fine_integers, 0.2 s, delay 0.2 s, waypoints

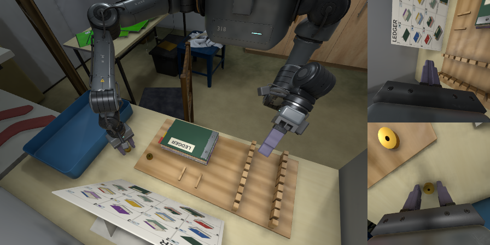R 555 -321 14, 0 0 -100, 94 -35 0, 41. L 506 196 261, 72 -25 -65, -67 0 -74, 0. Base. Camera 817 141 704, -55 -33 -77, -43 90 -7
55549,-32077,1353,-25770,-17902,-12,4113,50558,19556,26058,-16914,18856,-10184,0,0,0,0

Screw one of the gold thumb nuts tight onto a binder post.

55522,-32062,1417,-25838,-17809,-32,113,50567,19562,26028,-16898,18896,-10137,11,-28,32,1
